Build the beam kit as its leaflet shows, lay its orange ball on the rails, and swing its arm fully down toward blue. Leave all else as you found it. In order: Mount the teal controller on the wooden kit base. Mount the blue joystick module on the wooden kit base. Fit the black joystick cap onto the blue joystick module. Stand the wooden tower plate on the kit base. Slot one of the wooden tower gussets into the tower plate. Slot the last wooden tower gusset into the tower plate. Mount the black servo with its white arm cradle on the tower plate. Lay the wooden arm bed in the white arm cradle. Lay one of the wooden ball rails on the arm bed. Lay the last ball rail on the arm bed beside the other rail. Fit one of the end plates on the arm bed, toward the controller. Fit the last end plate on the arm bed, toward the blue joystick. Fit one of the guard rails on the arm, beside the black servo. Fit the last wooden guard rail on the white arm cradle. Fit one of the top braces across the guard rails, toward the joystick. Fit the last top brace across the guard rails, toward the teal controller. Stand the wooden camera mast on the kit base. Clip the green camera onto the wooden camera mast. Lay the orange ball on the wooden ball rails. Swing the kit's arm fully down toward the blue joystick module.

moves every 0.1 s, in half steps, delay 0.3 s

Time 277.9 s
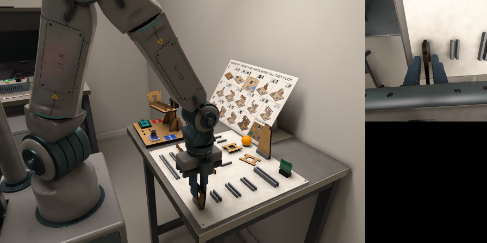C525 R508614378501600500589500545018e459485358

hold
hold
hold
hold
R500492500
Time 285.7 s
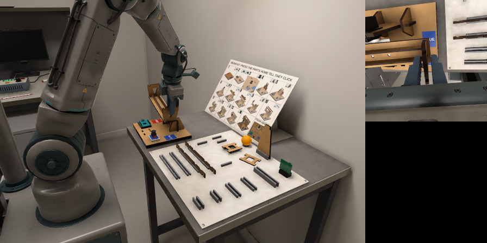C525 R486591467492598519539521410016e462487386

R516410475497544505500
R530422460494554507500
R547450441494556507500
R559494432492556506500
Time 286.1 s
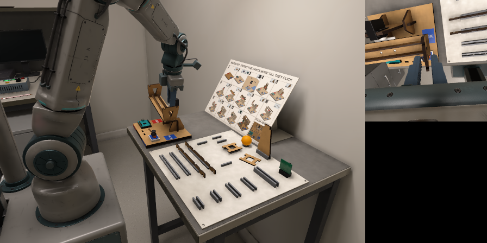C525 R487578464493598519527520406016e452482382

R563534433493558504500
R560564438491558504500
R555578443491558504500
R547586450491556504500
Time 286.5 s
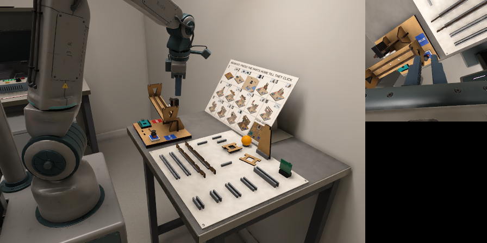C525 R496570452496598518487517402016e448481379

R541592458491556504500
R531596464489554502500e558524516
R525594473489552502500
R515588481489548502500
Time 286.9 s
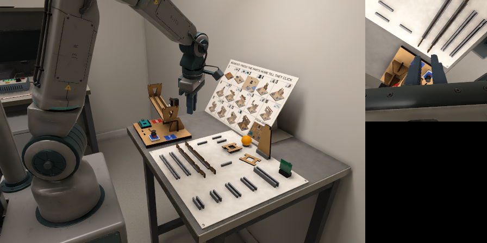C525 R507586441499599513449510414016e457484380

R509580490489542502500
R504570493492536500500
R501558494494530499500
R501546496494524499500
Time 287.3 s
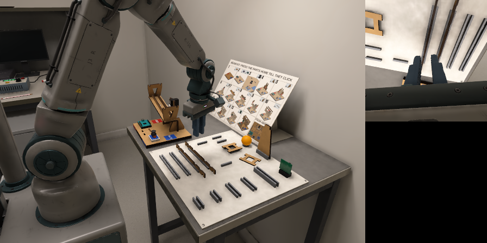C525 R512605437500600506423503437016e467489386

R500534500496516501500
R500522502498508500500
hold
hold
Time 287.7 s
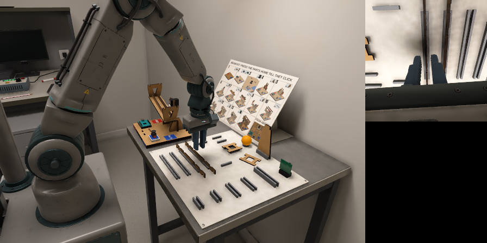C525 R512616436500600501412501453016e472493392

hold
hold
R500512498
R500526498
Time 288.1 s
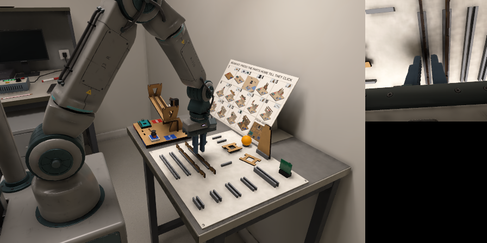C525 R512618436501600500411501455016e472494393

R502530500
R502522500
R500512500
hold
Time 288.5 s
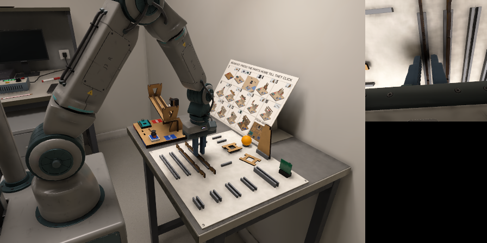C525 R512622436500600500411501455016e474495394

hold
hold
R500498500500500500484
hold
R500500500
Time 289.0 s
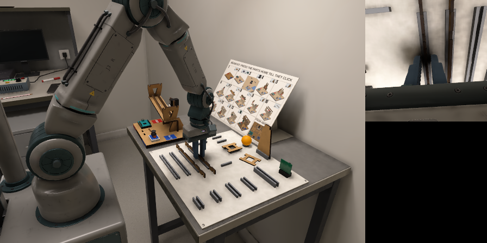C525 R512623436501600501411501455016e475496395

hold
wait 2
R500490500
R500474500
R500450500502502500500
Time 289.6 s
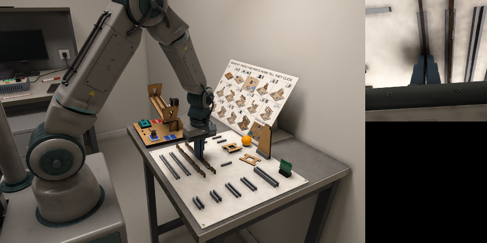C525 R512623436501600501411501455003e475496395

R500428500504502501500
R500406502505502503500
R499390504507500504500e450462453
R496382509507502504500
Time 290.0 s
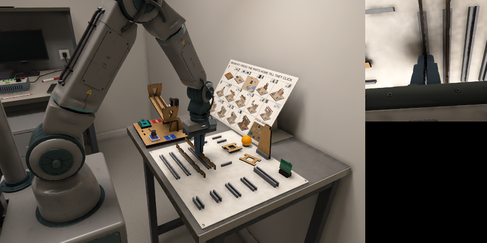C525 R512614436501600502410501456003e470492391

R492382517507502504500
R479392538507502506500
R467406560505500503500
R454430582505500503500
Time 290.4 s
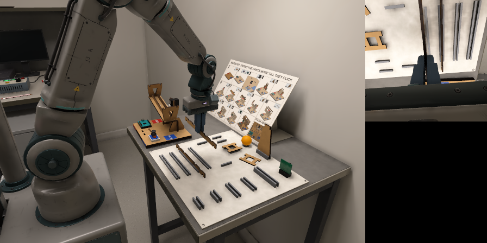C525 R511592438498600507410502457003e459485383

R446454598507502504500
R442474605507502504500
R442486607507502504500
R440490603507502504500
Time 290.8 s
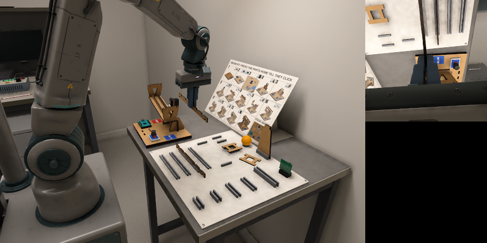C525 R503576452496599511410501457003e453483385

R446492598507502504500
R450492589507500504500e517516533
R457494578507500504500
R464500563
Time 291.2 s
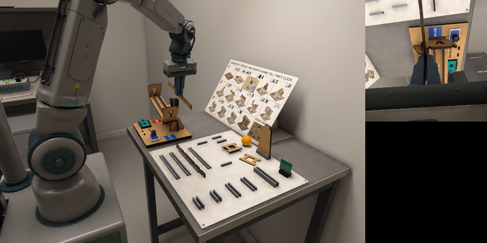C525 R491574473494599515409501459003e455485392

R472508549504502501500
R482516533
R492520515502500500500
R499516504502500500500
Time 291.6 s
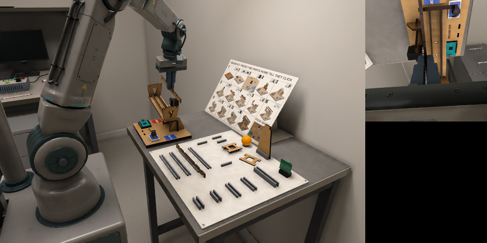C525 R483574487492598519409500459003e457488399

R500510500
R500502500
hold
hold
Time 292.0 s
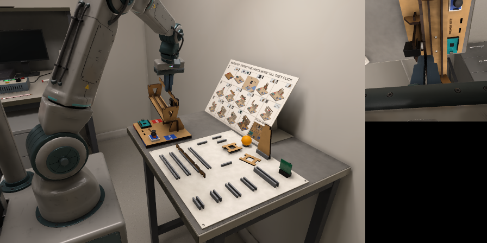C525 R482577489492598520409500459003e458489400

R500502500
R500504502498500500500
R499506504
hold
R500504500
R500506500
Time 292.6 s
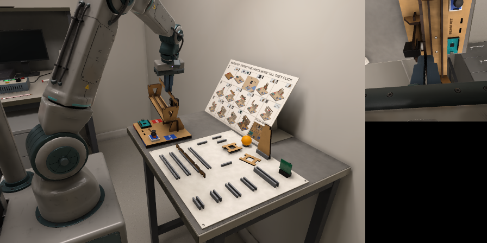C525 R482577489492598519409500459003e458490401

R500510500502500500500
R500510502
R498510501
R498510501
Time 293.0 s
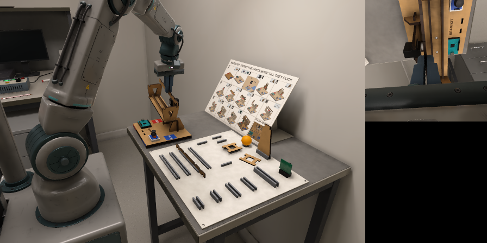C525 R482579490492598519409500459003e459490401

R500512502
R500510502
R500510502
R500510502
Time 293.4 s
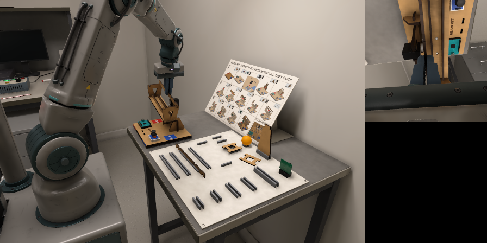C525 R482581490492598520409501459003e459490402

R500510502
R500510502
R500514502
R499518504
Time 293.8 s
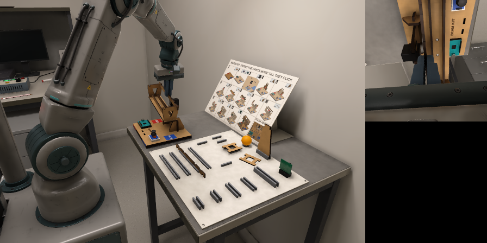C525 R482583490492598520409501459003e460491403

R499520504
hold
R500516502
R500512502
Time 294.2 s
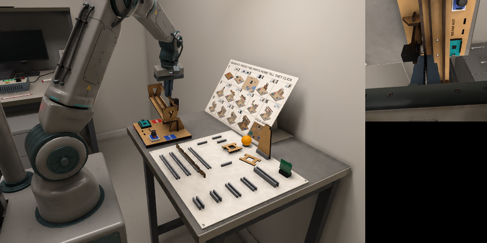C525 R482583490492598520409501459003e460491403

R500508502
R502504500
R502500500
hold
R500500500
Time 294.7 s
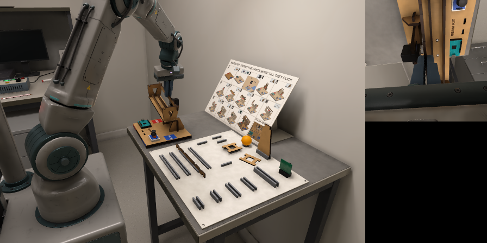C525 R482583490492598520409501459003e460491403

hold
hold
R502500500500500500513
hold
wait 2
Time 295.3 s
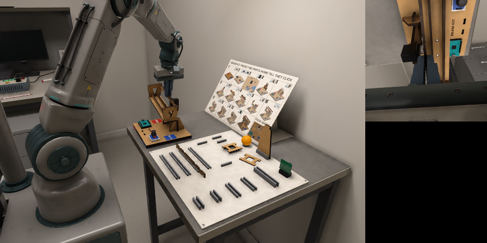C525 R482583490492598520409501459006e460491403

R501492496
R501478494
R506458485498500500500
R511440470497498497500
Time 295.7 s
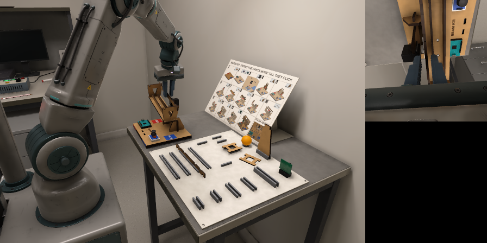C525 R482583490492598520409501459016e460491403

R522454443495498497500
R530488417493498496500
R536530400490498498500
R537552396491498496500
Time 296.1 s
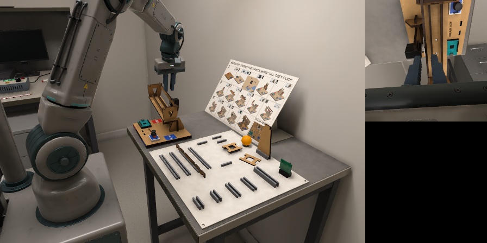C525 R484573484493598518409501459016e456487397

R535562397493498496500e500492467
R534564399493498496500e505494470
R536566400490498498500
R536564402491498496500
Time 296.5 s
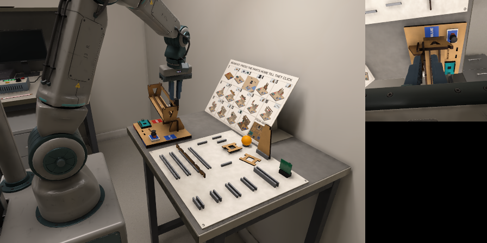C525 R491582464496599512410501457016e453484390

R533566405493498496500
R530568410493500496500
R525570428493500496500
R518570449493498496500
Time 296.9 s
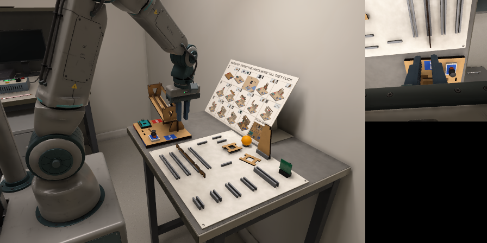C525 R499595444498600507410501456016e455484386

R512568466
R507562479494500499500
R503550488496500499500
R501538496
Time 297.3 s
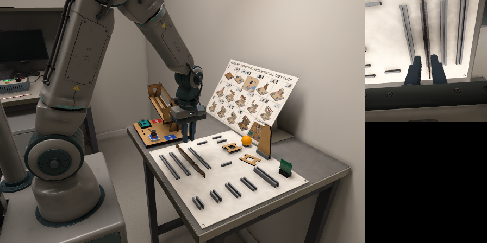C525 R503609433500600502411501455016e462487387

R500524498499500498500
hold
hold
R500500500
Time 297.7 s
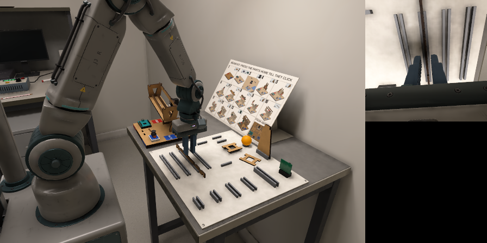C525 R503617431500600500410501455016e467490390

hold
hold
hold
R500508500
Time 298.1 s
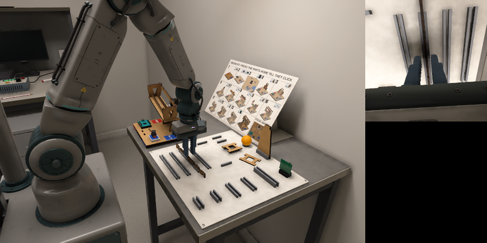C525 R503618431501600500410501455016e467490391

R500516500
R500522500
R500522500
R500518500e516510502
R500514500500498500500
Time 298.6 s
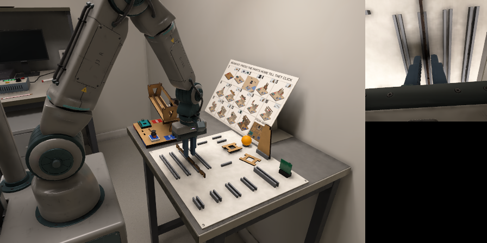C525 R503620431501600500410501456016e468491392

hold
hold
hold
R500500500500500500484
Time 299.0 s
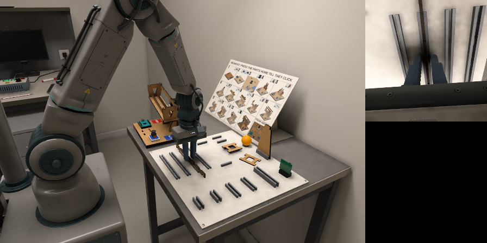C525 R503623431501600500411501455016e471493392

hold
hold
hold
hold
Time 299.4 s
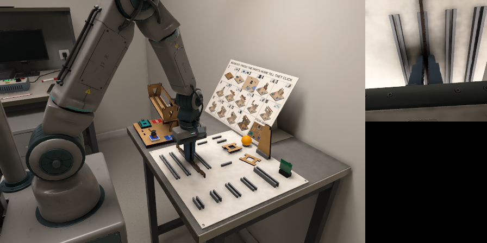C525 R503623431501600500411501455003e471493392

hold
R500490500
R500474500
R500450500502500500500
R500426500504502501500
R500404502505502503500
R500388502507502504500
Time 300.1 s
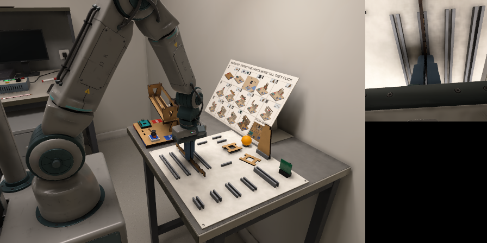C525 R503620431501600500411501455003e468490390

R496382509507502504500
R489382520507502504500
R477392538507500506500
R463408561507500506500
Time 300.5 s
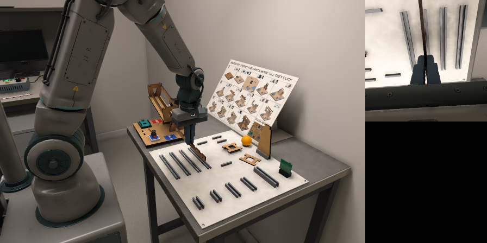C525 R503600432499600504410501456003e454483382

R452430581505502503500
R442454595505502503500
R437474602507502504500
R436486606509502504500
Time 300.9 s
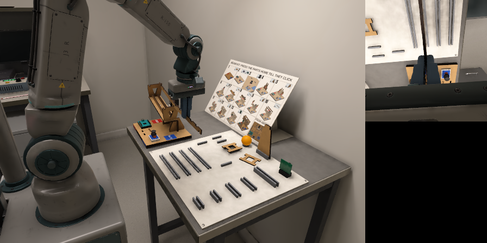C525 R498580441497600509410501457003e444480380

R436490604507502504500
R440492597507500504500
R446492588507500504500e522512530
R453492575e520512527
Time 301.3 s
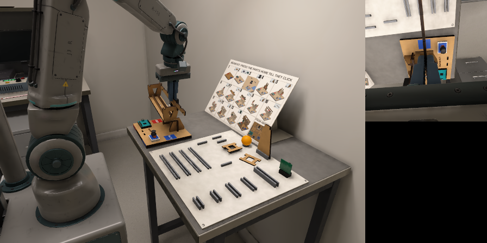C525 R485574461495599514409501458003e446482386

R462498563506502501500
R470508548
R480516532504500501500
R490520516
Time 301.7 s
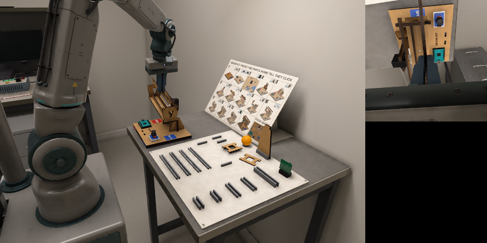C525 R474573478493598517409500458003e450484392

R497516505
R500508502
R500502500
hold
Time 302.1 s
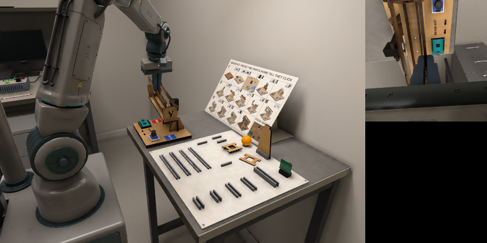C525 R471576484492598519409501459003e451485395

hold
hold
R500504500
R500508502498502501500
R500510502
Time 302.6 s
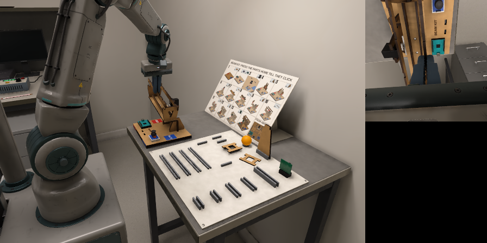C525 R471577484492598520409501459003e452485395

R500510502
R500510502
R500510502
R500510502
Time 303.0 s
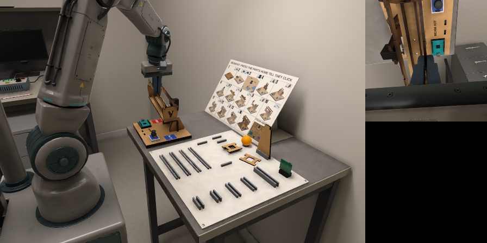C525 R471578484492598519409500460003e453486396

R500510502
R500510502
R500510502
R500510502
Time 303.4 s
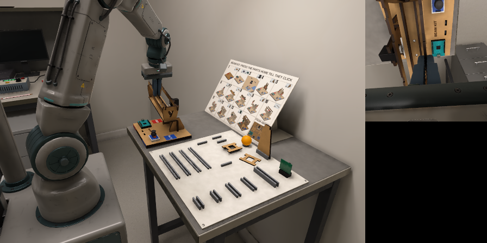C525 R471580485492598519409500460003e453487397

R500510500
R500512500
R500512502
R500514502
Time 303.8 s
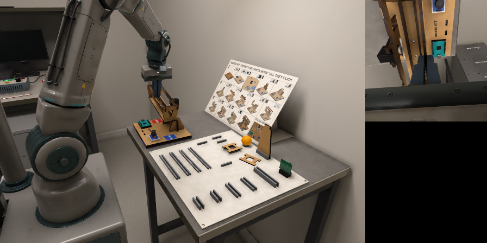C525 R470582485492598519409500459003e454487398

R499516504500500500500
R499518504
hold
R500512502
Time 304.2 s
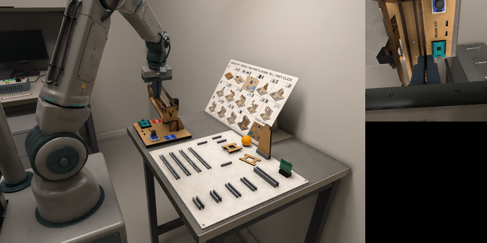C525 R470583485492598519409500459003e454487398

R501508502
R502502500
R502498500
hold
R500498500
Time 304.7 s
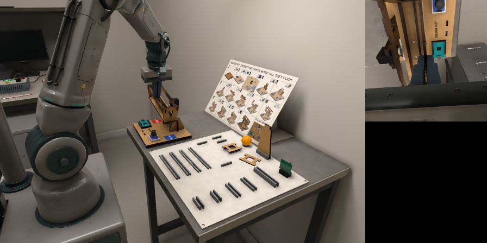C525 R470583485492598519409500459003e454487398

hold
hold
R500498500500500500517
hold
hold
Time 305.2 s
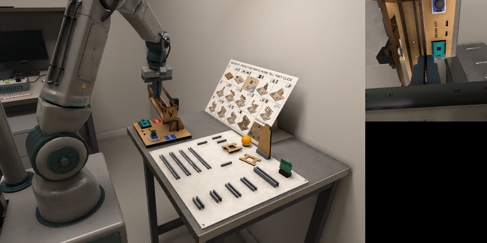C525 R470583485492598519409500459003e454487398

hold
R500492498500498500500
R503476495500496500500
R511456488500488498500
R524440477501472496500
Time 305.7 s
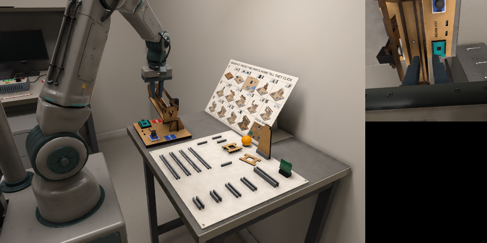C525 R470582485492598519409500459020e454487398

R549452468501458494500
R578486459501450494500
R599526456501444494500e559516487
R605548457501442494500
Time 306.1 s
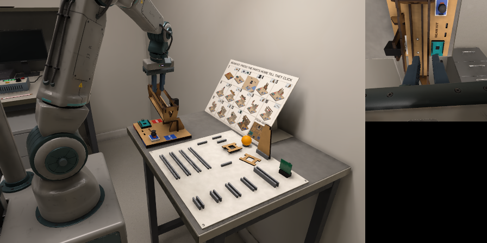C525 R475572481491598518417503444020e452485393

R602558459500442492500
R600558458500442492500
R600558458498442491500
R602560459498444491500
